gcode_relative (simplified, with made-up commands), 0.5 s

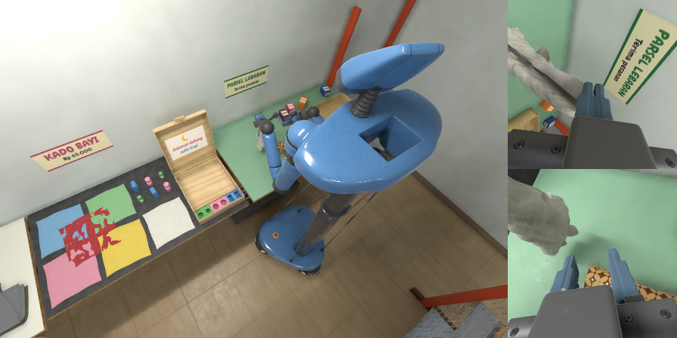R 509 -111 1116, 59 35 -73, 47 -88 -4, 40. L 563 83 1208, 80 -29 -52, 56 9 82, 2. Base. Camera -315 749 2323, 43 -33 -84, -54 -84 5

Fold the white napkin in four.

T1 G91 G1 X-31.4 Y-6.2 Z-22.7 A4.9 B-9.6 C16.2 S40.0
T2 G91 G1 X-2.5 Y4.6 Z40.3 A8.4 B3.3 C5.8 S0.0
